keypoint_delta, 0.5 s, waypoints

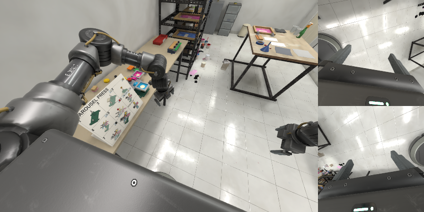R 589 527 190, 23 94 24, -48 32 -82, 110. L 43 528 475, 18 94 29, 74 -33 59, 110. Base. Head 20 52. Camera 727, 0 79 62, 100 0 0

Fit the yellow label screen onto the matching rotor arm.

R495497496500498501501500502 L494496494500499502500501502 B386486642 E499500
